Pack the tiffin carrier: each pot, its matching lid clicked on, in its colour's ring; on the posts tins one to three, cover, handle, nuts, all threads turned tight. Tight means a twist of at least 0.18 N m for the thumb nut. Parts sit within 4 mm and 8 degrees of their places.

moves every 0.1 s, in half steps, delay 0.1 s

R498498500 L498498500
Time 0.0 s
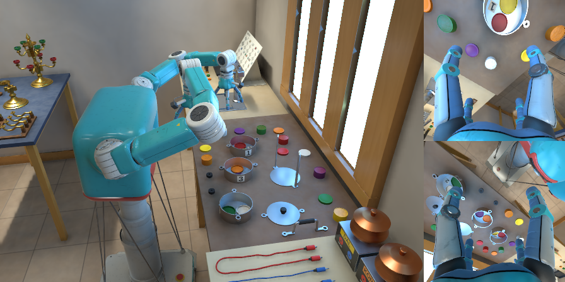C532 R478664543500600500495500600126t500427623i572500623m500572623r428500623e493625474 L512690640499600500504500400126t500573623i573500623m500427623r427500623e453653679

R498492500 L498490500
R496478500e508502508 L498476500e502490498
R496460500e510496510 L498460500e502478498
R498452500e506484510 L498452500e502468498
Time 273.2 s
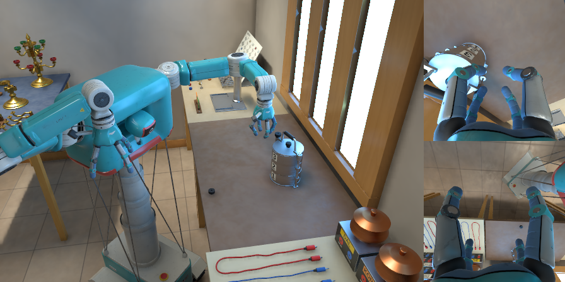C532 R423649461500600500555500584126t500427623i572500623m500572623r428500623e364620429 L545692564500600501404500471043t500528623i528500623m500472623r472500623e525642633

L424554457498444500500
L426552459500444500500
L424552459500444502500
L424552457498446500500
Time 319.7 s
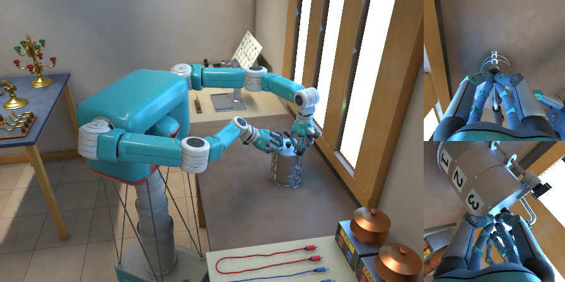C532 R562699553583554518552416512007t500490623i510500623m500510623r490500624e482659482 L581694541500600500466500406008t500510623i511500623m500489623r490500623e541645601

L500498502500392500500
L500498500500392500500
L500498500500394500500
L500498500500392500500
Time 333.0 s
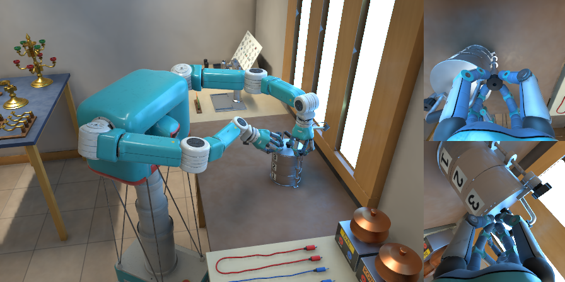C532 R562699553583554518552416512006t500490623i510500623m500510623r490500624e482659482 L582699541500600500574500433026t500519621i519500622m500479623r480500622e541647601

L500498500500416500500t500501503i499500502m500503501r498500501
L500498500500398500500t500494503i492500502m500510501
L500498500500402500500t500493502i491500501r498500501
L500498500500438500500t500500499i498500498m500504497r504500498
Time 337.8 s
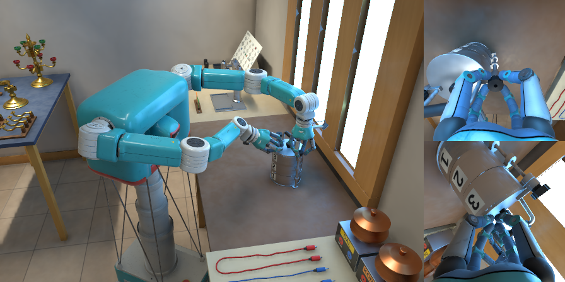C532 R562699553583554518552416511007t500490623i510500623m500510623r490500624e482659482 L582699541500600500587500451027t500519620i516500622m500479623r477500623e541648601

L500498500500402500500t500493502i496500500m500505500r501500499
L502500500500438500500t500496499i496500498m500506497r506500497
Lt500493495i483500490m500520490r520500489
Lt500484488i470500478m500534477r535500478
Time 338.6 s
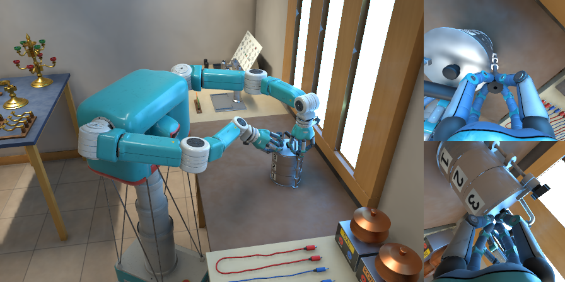C532 R562699553583554518552416512006t500490623i510500623m500510623r490500624e482659482 L582700542500600500599500486016t500511619i509500621m500482623r479500623e541648601

Rt500483505 L498500498500596500500t500484489i469500473
L496500500502564500500t500486490i471500474
L496500506502528500500
hold
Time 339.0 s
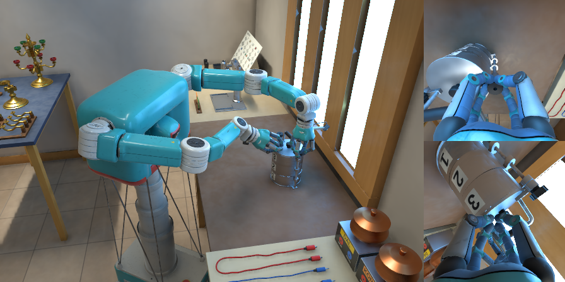C532 R562699553582554518553416511007t500490623i510500623m500510623r490500624e482659482 L582700540500600500580500440015t500509618i508500620m500480623r478500623e541648600

L498500508
Lt500490493i477499482m499534477r535499477
L498498508502506498500t500497498i491500495m500513495r514500495
L498494508502502498500t500501500i501500500m500499500r499500500
Lt500502500i502500500m500498500r499500500
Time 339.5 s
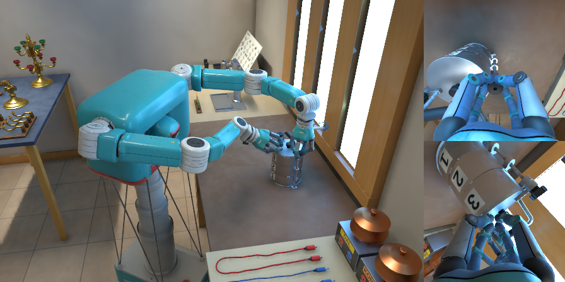C532 R562699553582554518553416511007t500490623i510500623m500510623r490500624e482659482 L582700540500600499580500440016t500509618i508500620m500479623r477500624e541648601

L498492506t500503500i503500500m500498500r498500500
Rt500484505 L498474506t500504500i504500500m500497500r498500499
L498452506500500500500t500509503i511500502m500496500
L495438514500486500500t500510503i512500502m500496499r501500498
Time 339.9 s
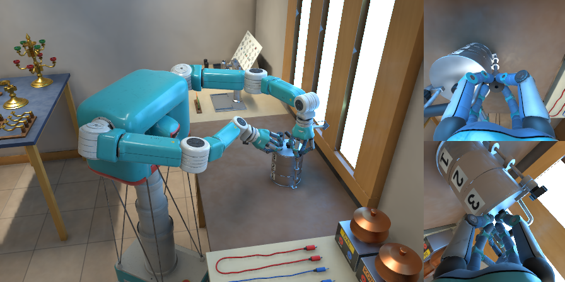C532 R562699553582554518553416511007t500490623i510500623m500510623r490500624e482659482 L582697541500600500580500440023t500513619i511500620m500477624r472500625e541647601

L489438526500474500500t500508503i510500502r502500499
L480450543500470500500i506500501r503500500
L473464559500468502500t500502501m500501500
L467478573500466502500i502500501m500502500
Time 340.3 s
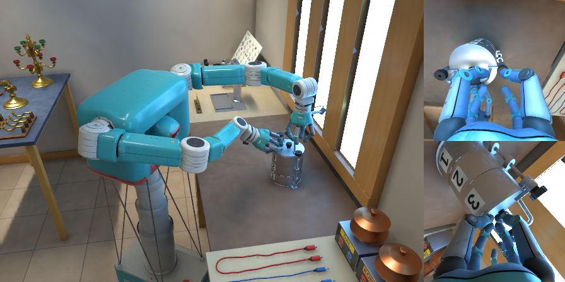C532 R562699553582554518553416511007t500490623i510500623m500510623r490500624e482659482 L579685546501600500589499454036t500523622i522500622m500473623r474500623e542641608

L462490580500466500500t500501501
Rt500484506 L460502584500466500500
L462510578500464502500
L469524567500466502500
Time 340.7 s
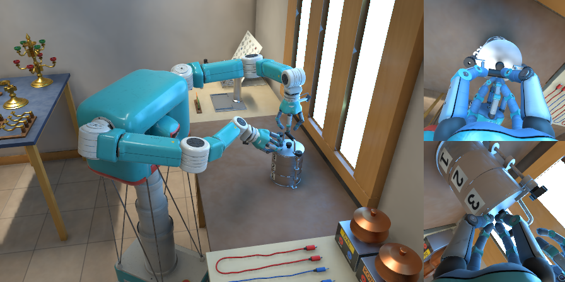C532 R562699553582554518553416512007t500490623i510500623m500510623r490500624e482659482 L571683563501600500598499478036t500524623i524500623m500475623r475500623e540640628

L478536551500468502500
L487540531502474502500
Rt500485505 L493536516500482500500
L498522506500490500500
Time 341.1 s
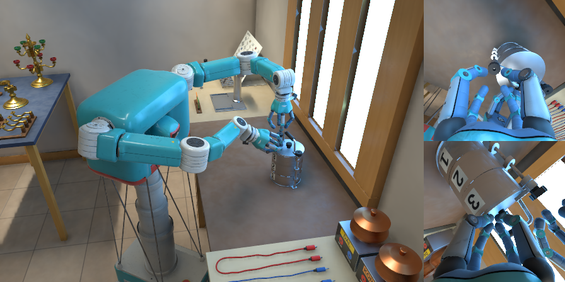C532 R562699553582554518552416512007t500490623i510500623m500510623r490500624e482659482 L566690575500600500600500502035t500524623i524500623m500475623r476500623e536642640

hold
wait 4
L502498500
hold
L502498500
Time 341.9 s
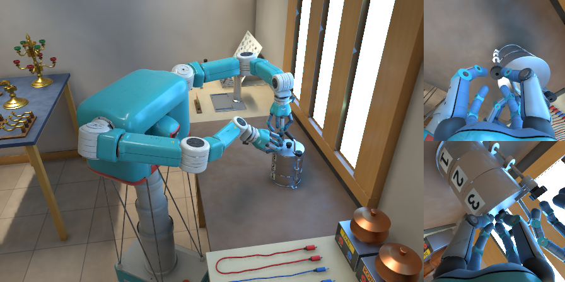C532 R562699553582554518552416511007t500490623i510500623m500510623r490500624e482659482 L565692575500600500600500506035t500524623i524500623m500475623r476500623e535643641

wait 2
L504512498500504500500
L508526498500508500500t500495500i495500500m500503501r505500500
L508530500500510500500t500488500i487500500m500511501r512500500
L506524500500508500500t500488500m500512500r513500500
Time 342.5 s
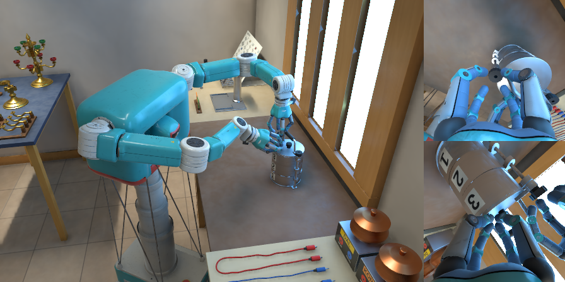C532 R562699553582554518552416511007t500490623i510500623m500510623r490500624e482659482 L566695575500600500600500503034t500523623i523500623m500476623r476500623e536644641

Rt500485505 L504514500500504500500t500500499i493500499r506500499
Lt500493496i489500494m500510495r510500495
Lt500482489i473500483m500526484r525500484
Rt500486505 L502508500500508500500t500472482i462500470m500537471r537500471
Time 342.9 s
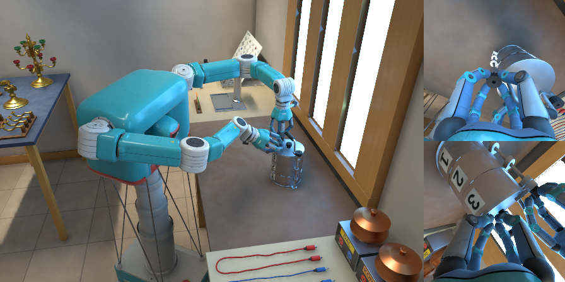C532 R562699553583554518552416511007t500490623i510500623m500510623r490500624e482659482 L567698575500600500600500499023t500518623i518500625m500481625r482500624e536646640

L500508500500542500500t500470479i459500465m500541466r540500466
L500508500502580500500t500472480m500541465r538500467
L498508502502598502500m500541466r538500468
L498508502502594502500t500479487i467500477m500534477r532500478
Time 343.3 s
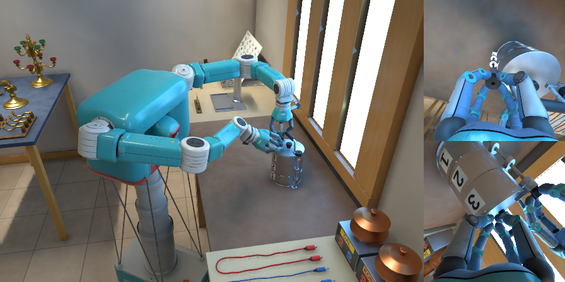C532 R562699553582554518552416511007t500490623i510500623m500510623r490500624e482659482 L567698575501600500595499470019t500514622i516500623m500481623r484500623e536646640

L500506502500564500500t500492496i487500494m500512495r512500494
L500504502500532500500t500501500i501500500m500499501r499500500
L500504502500514500500t500502500i502500500m500497501r498500500
Lt500502500i503500500m500496500r498500500
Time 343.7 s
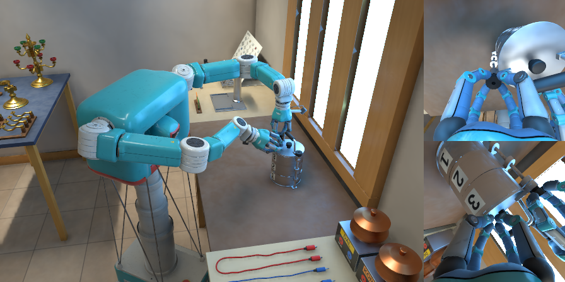C532 R562699553583554518552416511006t500490623i510500623m500510623r490500624e482659482 L567698575500600500571499430020t500515623i517500623m500481623r483500623e536646640

L500502502t500503500i504500500m500496500r497500500
Rt500485505 L500500502500492500500t500507500i507500500m500495500r494500500
L502498502500456500500t500507500i505500500m500497500
L502498500500416500500t500496500i494500500m500507499r505500500
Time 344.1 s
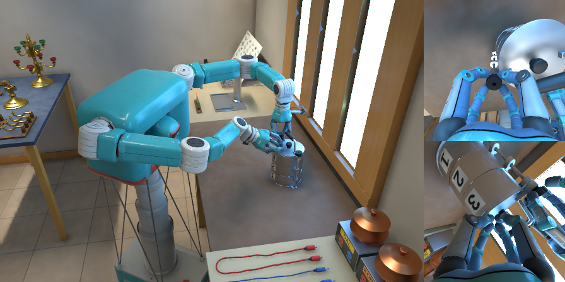C532 R562699553582554518553416512006t500490623i510500623m500510623r490500624e482659482 L567699575500600500570500429030t500520623i521500623m500477624r479500623e536646641

L500498500500398500500t500490500i489500500m500512499r510500500
L500498500500402500500t500492497i488500495m500513494r512500495
L500498500500438500500t500484491i475500485m500526485r525500485
L502498500500478500500t500475482i465500471m500536471r535500471
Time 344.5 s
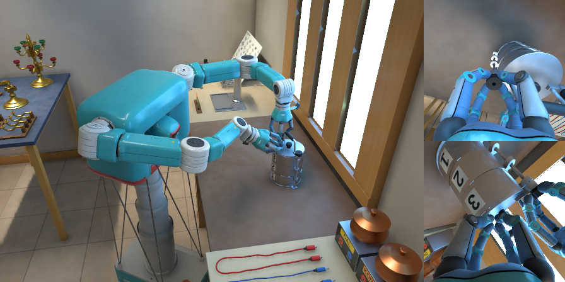C532 R562699553582554518553416512006t500490623i510500623m500510623r490500624e482659482 L567699575500600500598500480022t500517623i518500624m500481624r482500624e536647640

Lt500474482i464500470m500537470r537500470
L502496500500506500500t500475482r536500471
Rt500484505 L502496500500542500500
L502498500500578500500
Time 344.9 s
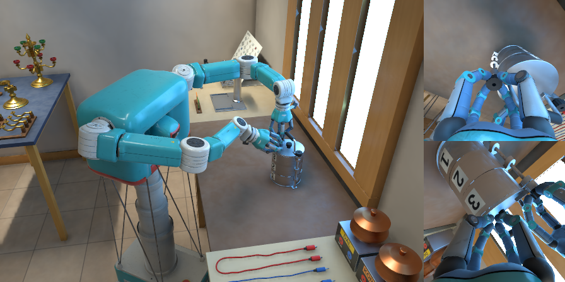C532 R562699553582554518553416512006t500490623i510500623m500510623r490500624e482659482 L567699575500600501600500496018t500515621i516500622m500483622r484500622e536647640

L500498500500596500500
L500500500500594500500t500481488i471500480m500530480r529500480
L502498500500564500500t500493497i489500495m500511495r511500495
L500494500500532500500t500501500i501500500m500499500r499500500
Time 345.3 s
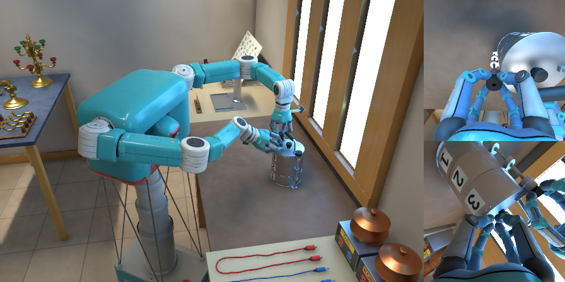C532 R562699553582554518552416512007t500490623i510500623m500510623r490500624e482659482 L567699575500600500578500438018t500515621i516500622m500483622r484500622e536647640

Lt500502500i502500500m500498500r498500500
Lt500503500i503500500m500497500r498500500
Lt500503499i503500499m500497499r497500499
L502498500500494500500
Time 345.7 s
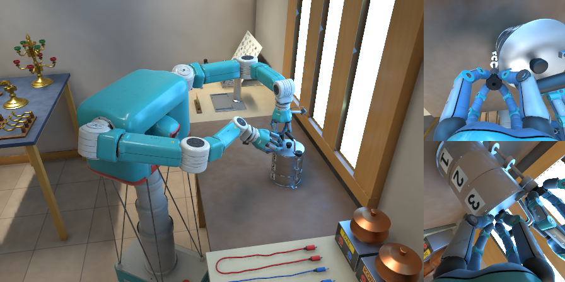C532 R562699553582554518553416512007t500490623i510500623m500510623r490500624e482659482 L567699575500600500569500428025t500518622i519500623m500480623r481500622e536647640

L502498500500456500500t500502500i503500500m500498500r497500500
L500498500500416500500t500499502i498500501m500502501r502500501
L500500500500398500500t500492502i491500501m500509501r509500501
L500500500498402500500t500491501i490500501m500510501r510500501
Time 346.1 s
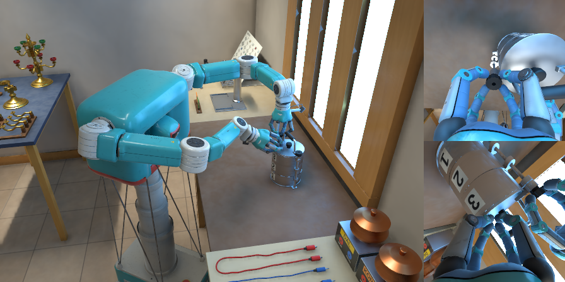C532 R562699553582554518552416512007t500490623i510500623m500510623r490500624e482659482 L567699575500600500589500454029t500520622i521500622m500478622r479500622e536647640

L500500500498438500500t500499499i497500498m500503498r502500498
L500500500500478500500t500490492i481500487m500520487r517500488
Lt500480484i468500474m500532474r530500476
L502498500500508500500t500475482i464500470m500536470r534500472
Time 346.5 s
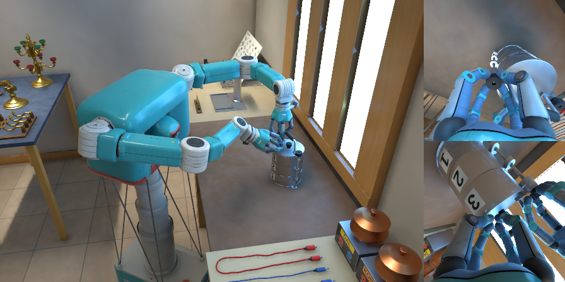C532 R562699553582554518552416512007t500490623i510500623m500510623r490500624e482659482 L567699575500600500600500499021t500517622i517500623m500482623r483500622e536647640

L502496500500544500500t500477483i466500472m500535472
L500498500500580500500t500480486i469500476m500531476r530500478
L500498500500596500500t500477484i466500472m500534472r533500474
L500500500500592500500
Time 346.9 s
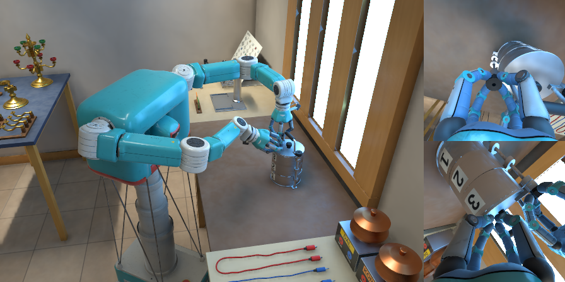C532 R562699553582554518553416512007t500490623i510500623m500510623r490500624e482659482 L567699575500600500597500477019t500515621i516500621m500483622r484500621e536647640

L502500500500558500500
L502500500500522500500
hold
hold
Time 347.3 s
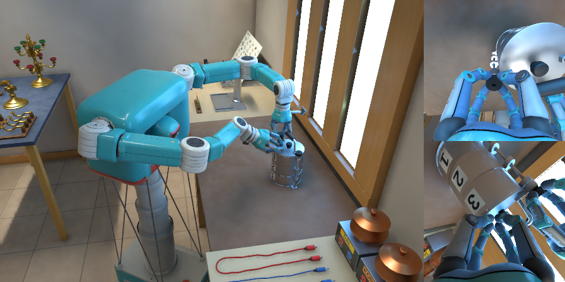C532 R562699553582554518552416512007t500490623i510500623m500510623r490500624e482659482 L567699575500600500573500432019t500515621i516500621m500483621r484500621e536648640

L500496500500508500500t500482489i472500481m500528481r527500482
L500494500500512500500t500494497i489500495m500511495r510500495
Lt500501500i501500500m500499500r499500500
L502494500500504500500t500502500i502500500m500498500r498500500
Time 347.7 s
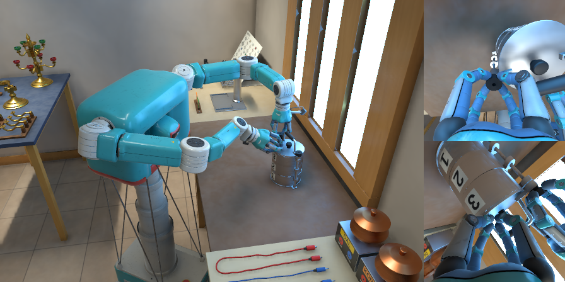C532 R562699553582554518552416512007t500490623i510500623m500510623r490500624e482659482 L567699575500600500571500429019t500516621i516500621m500483622r484500621e536648640

Lt500503500i502500500m500498500r497500500
L500498500500494500500m500499499
L500498502500456500500
L500500502500416500500t500499502i498500501m500503501r501500502
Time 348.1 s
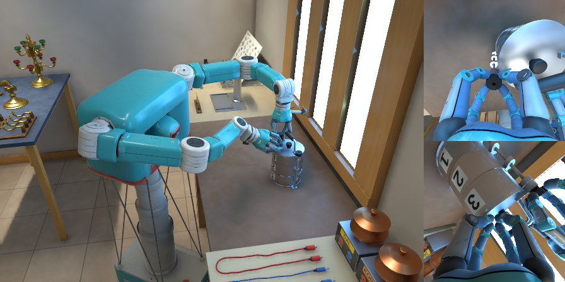C532 R562699553582554518552416512007t500490623i510500623m500510623r490500624e482659482 L567699575500600500570500429026t500519621i519500622m500479622r480500622e536647640

L500500500500398500500t500492502i491500501m500509502r508500502e500494500
L500500500500402500500t500491501m500509501r509500501
L500498500500438500500t500495496i489500494m500510494r510500494
Lt500485488i473500481m500528480r525500482
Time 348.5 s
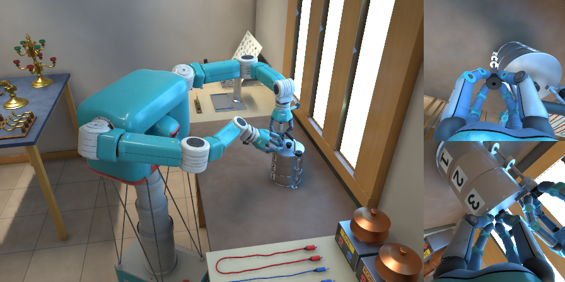C532 R562699553582554518552416512007t500490623i510500623m500510623r490500624e482659482 L567699575501600500599499489023t500517625i518500625m500480625r482500625e536646640

Lt500477481i464500468m500536468r534500470
L502496500500506500500t500479485i467500474m500533474r532500475
L502496500500542500500t500483489i472500479m500528480r527500481
L500496498500582500500t500481487i469500476m500531477r530500478
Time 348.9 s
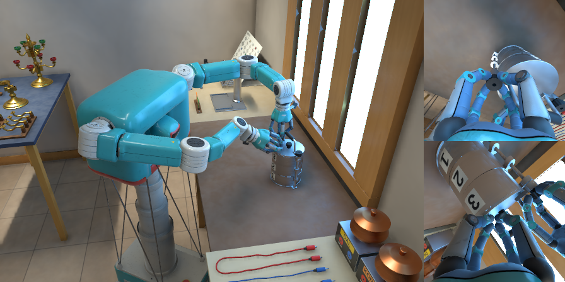C532 R562699553582554518553416512007t500490623i510500623m500510623r490500624e482659482 L567699575500600500600500498019t500515621i516500622m500483622r483500622e536647640

L500498500500598500500t500478485i466500472m500534473r533500474
L500500500500594500500t500477484i464500470m500535471r534500472
L500500500500560500500
Li465500470
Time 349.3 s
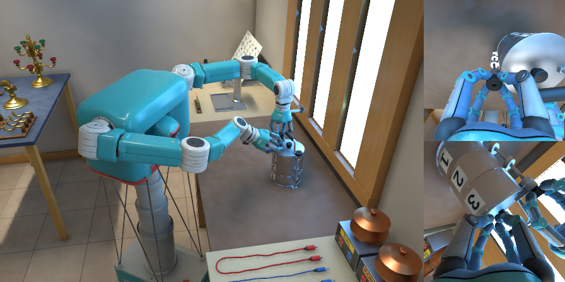C532 R562699553582554518553416512007t500490623i510500623m500510623r490500624e482659482 L567699575500600500584500445019t500516621i516500622m500483622r483500622e536647640

hold
hold
L500496500500508500500t500488493i479500488m500521488r520500489
L500494500500514500500t500500501i499500500m500501500r501500500
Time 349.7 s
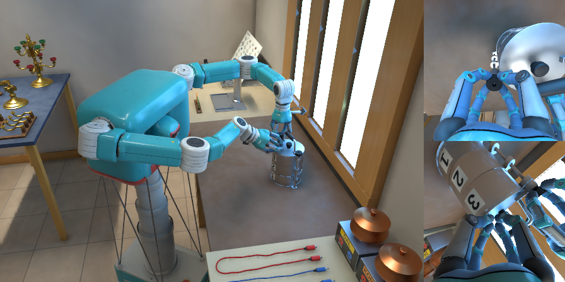C532 R562699553582554518552416512007t500490623i510500623m500510623r490500624e482659482 L567700575500600500573500432019t500515621i516500622m500483622r483500622e536647640

L500494500t500501500i501500500m500499500r499500500
Lt500502500i502500500m500498500r498500500
Lt500503499i502500499m500498499r498500499
L500496500500494500500
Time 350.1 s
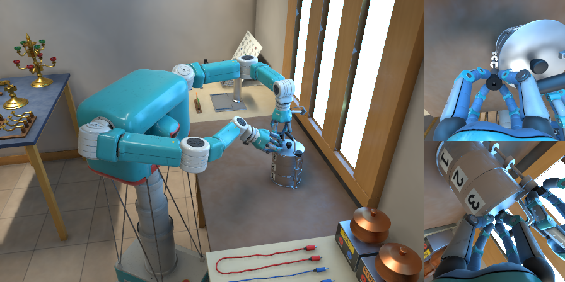C532 R562699553582554518553416512007t500490623i510500623m500510623r490500624e482659482 L567699575500600500570500428024t500518622i519500623m500480623r481500623e536647640

L500498500500458500500
L502498500500416500500t500499502i497500501m500502501r502500501
L502500500500398500500t500492502i491500501m500509501r509500501
L500498500498402500500t500491501m500510501
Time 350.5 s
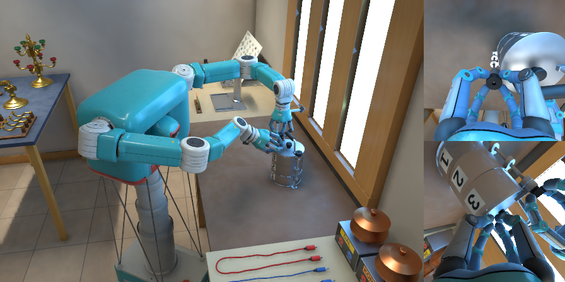C532 R562699553582554518552416512007t500490623i510500623m500510623r490500624e482659482 L567699575500600500588500453028t500520622i520500622m500479622r480500622e536647640

L500498500498438500500t500499499i496500498m500504498r503500498
L500502500500476502500t500490492i480500486m500521486r519500487
Lt500480484i467500473m500535472r532500475
L498498500500508500500t500476482i463500468m500539467r536500470
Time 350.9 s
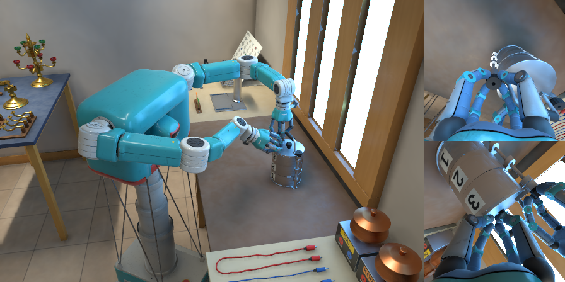C532 R562699553582554518553416512007t500490623i510500623m500510623r490500624e482659482 L567699575500600500600500499023t500516622i517500623m500480624r482500623e536647640

L498498500500542500500t500478484i464500470
L498498498500580500500t500479485i466500472
L498500498500598500500
L498500500500596500500t500480487r536499471
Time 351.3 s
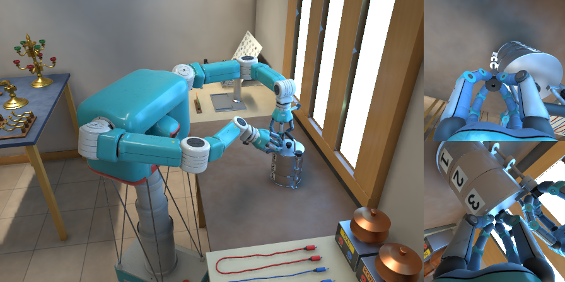C532 R562699553582554518553416512007t500490623i510500623m500510623r490500624e482659482 L567699575500600500595500470019t500514620i515500621m500481622r483500622e536647640

L500500500500562500500t500479486i466499473m500536471r535499471
hold
hold
hold
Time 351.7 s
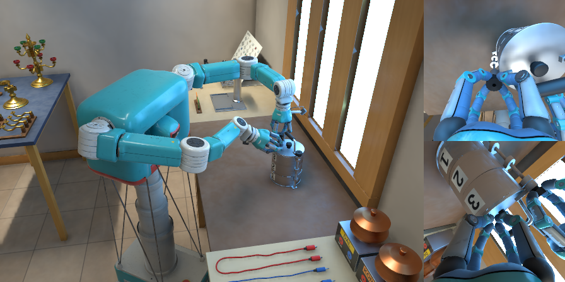C532 R562699553582554518552416512007t500490623i510500623m500510623r490500624e482659482 L567699575500600500573500432018t500514620i515500621m500483622r483500621e536648640

hold
L500498500500508500500t500484490i473499481m500529480r529499480
L500494500500514500500t500494497i490500495m500511495r511500495
Lt500501500i501500500m500499500r499500500
Rt500484506 Lt500502500i501500500m500498500r498500500
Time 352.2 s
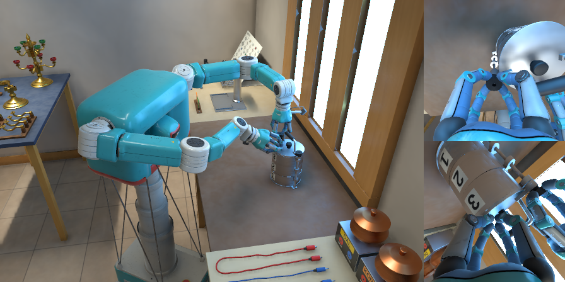C532 R562699553582554518553416512007t500490623i510500623m500510623r490500624e482659482 L567699575500600500571500429019t500515621i516500622m500483622r483500622e536647640

Lt500503500i502500500m500497500r497500500
L500498500500494500500
L500498500500458500500
L502498502500416500500t500500502i498500501m500502501r502500501
